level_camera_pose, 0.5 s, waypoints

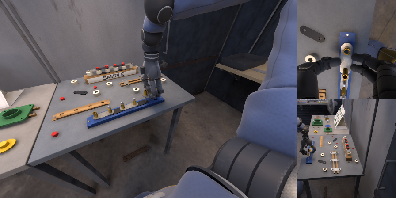R 9 315 424, -1 100 0, 45 1 -89, 24, tips 0 -25 159, 15 22 160, -15 22 160. Base. Camera 385, 0 64 77, 100 0 0
R502579356499600500545501411024t500500500i500500500m500500500 B500500500

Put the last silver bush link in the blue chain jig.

R502588356499600501545501411009t500509496i500493497m500494497
